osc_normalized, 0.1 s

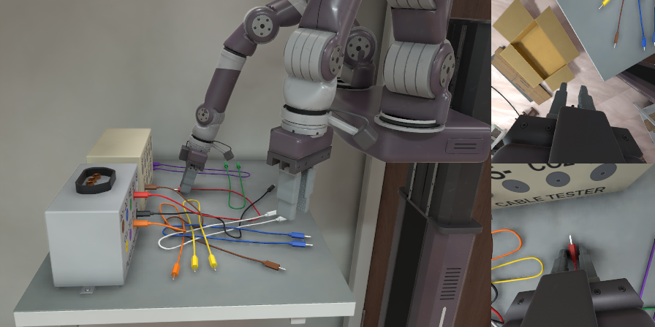R 504 -201 16, 31 2 -95, 6 -100 0, 25. L 325 396 238, 4 -4 -100, -71 -70 0, 25. Base. Camera 465 989 524, -10 -93 -34, -99 10 4

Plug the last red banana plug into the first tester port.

[-0.003, -0.001, -0.003, -0.005, -0.003, -0.001, 1.00, 0.000, 0.000, 0.000, 0.000, 0.000, 0.000, 0.47, 0.000, 0.000, 0.000]
